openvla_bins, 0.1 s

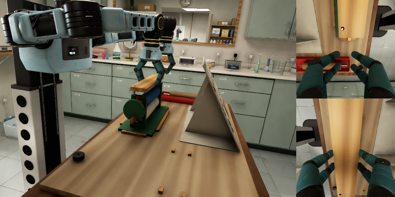R 5 -75 816, -6 96 28, 96 13 -24, 51, tips 18 -32 130, 19 35 131, -19 35 131, -19 -32 131. L 75 -141 1000, -7 96 28, -96 -14 25, 26, tips 18 21 131, 19 -21 131, -19 -21 131, -19 21 131. Base. Camera 340, 6 -96 -28

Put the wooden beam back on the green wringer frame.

128 132 129 128 128 128 83 128 125 129 128 132 131 128 132 131 128 124 131 128 128 128 128 128 128 59 128 128 128 128 128 128 128 128 128 128 128 128 128 128 128
